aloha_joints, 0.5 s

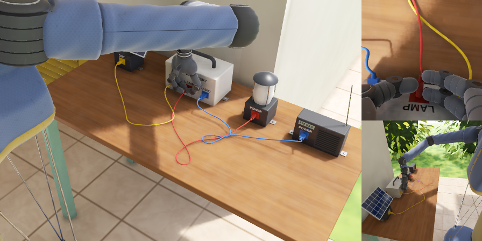R joints 79 28 -103 86 -69 -12 51, 813 -123 45, 7 1 -100, -11 99 0, 6, tips 0 -17 159, 15 9 161, -15 13 160. Torso joints 851. Base. Camera -352 -986 1068, 62 47 -63, 61 -79 2
[1.375, 0.488, -1.798, 1.503, -1.196, -0.211, 0.894, 0.04, 0.000, -0.017, 0.159, 0.015, 0.009, 0.161, -0.015, 0.013, 0.160, 0.851, 0.000, 0.000, 0.000]

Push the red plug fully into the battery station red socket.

[1.374, 0.488, -1.798, 1.501, -1.196, -0.211, 0.892, 0.00, 0.000, 0.010, 0.140, 0.015, -0.012, 0.146, -0.015, -0.009, 0.147, 0.851, 0.000, 0.000, 0.000]
